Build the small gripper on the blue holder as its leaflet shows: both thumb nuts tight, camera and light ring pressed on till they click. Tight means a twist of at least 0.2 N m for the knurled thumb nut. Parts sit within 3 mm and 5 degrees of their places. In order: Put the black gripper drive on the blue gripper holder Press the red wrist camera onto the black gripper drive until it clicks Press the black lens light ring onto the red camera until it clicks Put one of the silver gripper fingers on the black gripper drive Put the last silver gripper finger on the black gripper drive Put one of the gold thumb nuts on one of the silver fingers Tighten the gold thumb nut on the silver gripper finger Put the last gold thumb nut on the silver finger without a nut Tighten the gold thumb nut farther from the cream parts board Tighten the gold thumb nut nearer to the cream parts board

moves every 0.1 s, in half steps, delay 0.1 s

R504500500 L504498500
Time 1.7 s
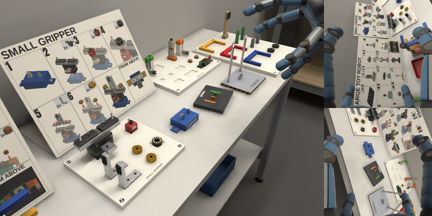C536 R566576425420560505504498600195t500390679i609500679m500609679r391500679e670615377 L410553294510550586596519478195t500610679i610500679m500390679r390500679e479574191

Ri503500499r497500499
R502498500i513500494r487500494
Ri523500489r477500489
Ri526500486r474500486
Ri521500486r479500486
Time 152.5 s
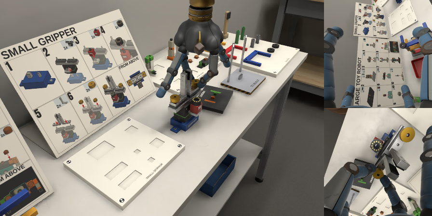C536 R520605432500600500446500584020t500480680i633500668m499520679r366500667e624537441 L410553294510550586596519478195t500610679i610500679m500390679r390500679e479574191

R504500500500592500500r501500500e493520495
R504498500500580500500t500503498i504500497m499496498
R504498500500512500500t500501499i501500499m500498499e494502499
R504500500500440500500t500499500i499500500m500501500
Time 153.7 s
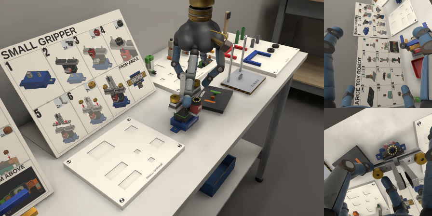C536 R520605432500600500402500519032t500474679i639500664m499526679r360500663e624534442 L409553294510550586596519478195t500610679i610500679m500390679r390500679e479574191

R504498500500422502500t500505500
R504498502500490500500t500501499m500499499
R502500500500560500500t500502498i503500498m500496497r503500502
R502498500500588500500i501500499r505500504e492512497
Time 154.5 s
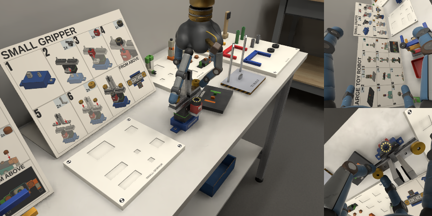C536 R520605432500600500420500560021t500480678i639500663m501521678r362500664e625535442 L410553294510550586596519478195t500610679i610500679m500390679r390500679e479574191

R502500502500592500500i495500503
R502500502500592500500e496516496
R504500500500592500500i495500503r502500501
R504498500500578500500t500502499i498500501m499497499r501500501
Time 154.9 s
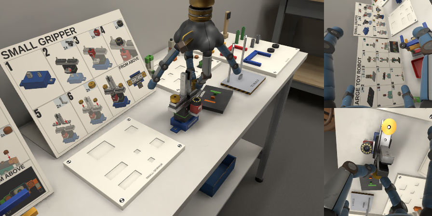C536 R520605432500600500479500598021t500480678i633500667m500521678r367500668e624538441 L410553294510550586596519478195t500610679i610500679m500390679r390500679e479574191

R502498500500512502500t500501500i501500500m500499500r499500500e494500499
R504500500500440502500t500499500i502500499m500501500
R504498500500410500500i502500499e494482503
R502498500500406500500t500498500m500502500
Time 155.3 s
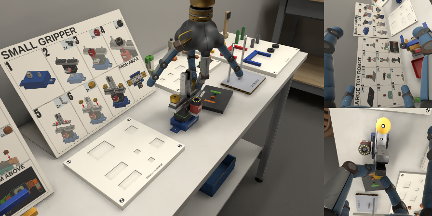C536 R520605432500600500472500596023t500479679i634500667m500522679r366500668e625539441 L410553294510550586596519478195t500610679i610500679m500390679r390500679e479574191

R502498500500408500500t500497500m500502500e494482503
R504500500500408500500
R504498502500408500500t500498500i504500497r496500497e496484502
R504498502500408500500i507500494m500501500r492500494
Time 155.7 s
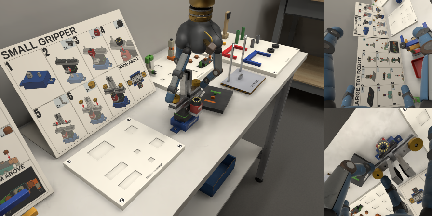C536 R520605432500600500415500553028t500476679i635500666m500524679r367500668e625535442 L409553294510550586596519478195t500610679i610500679m500390679r390500679e479574191

R502498500500408500500t500504500i511500491m500496500r488500490e494488501
R502500500500408502500t500505500m500495500
R502498500500422502500t500505500e494488501
R504498500500488500500t500501499i501500500m500498499r497500497
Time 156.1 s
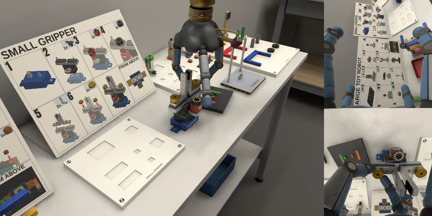C536 R520605432500600500401500485022t500479679i645500658m500521679r357500661e625532442 L410553294510550586596519478195t500610679i610500679m500390679r390500679e479574191

R502498500500560500500t500502498i495500504m500496497r500500499
R502500500500590500500t500504498i493500506m500494497r502500502e492514497
R504498500500594500500m499495498r502500502
R504498500498592500500r501500500e494516497
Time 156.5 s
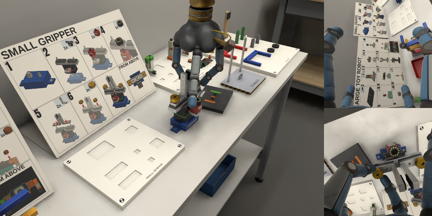C536 R520605432500600501404500527021t500480679i638500665m501520678r361500664e625533442 L409553294510550586596519478195t500610679i610500679m500390679r390500679e479574191

R502498500498592500500i502500499r501500500
R502498500500592500500r501500501e494514497
R502500500500592500500r506500504
R504498500500592500500e498516496
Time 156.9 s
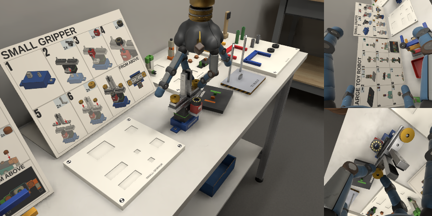C536 R520605432500600500446500584021t500480679i638500665m500520679r362500664e625536441 L410553294510550586596519478195t500610679i610500679m500390679r390500679e479574191

R504498500500592500500i499500501r502500501
R504498502500578500500t500502499m499496499r501500500e496514496
R502498500500512500500t500501500i499500500m499499500r499500499
R502498500500442500500t500499500m500501500r499500500
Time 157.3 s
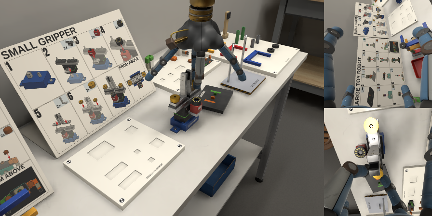C536 R520605432500600500502500600021t500479679i638500665m501520679r367500668e625540441 L409553294510550586596519478195t500610679i610500679m500390679r390500679e479574191

R504500500500412500500i501500499e496482502
R504500500500406502500t500498499i505500496m501502499
R502498500500406502500t500497500i505500496m500502500e494482503
R502500500500408500500t500497500m500503500
